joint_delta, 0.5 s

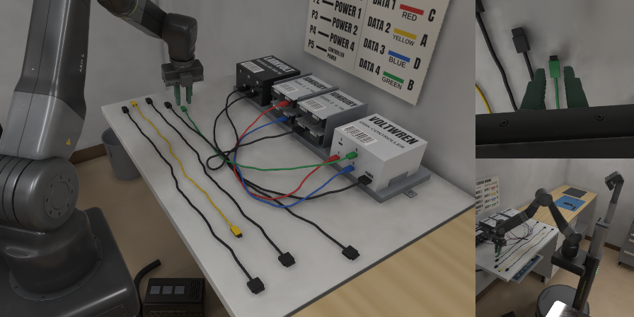R joints -46 48 74 8 51 -41, 500 398 37, 2 17 -98, 99 -13 0, 22. Torso joints 490. Base. Camera 114 -567 575, 41 69 -59, 86 -51 1

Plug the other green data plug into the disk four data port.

R499519505499478496500 B500500500
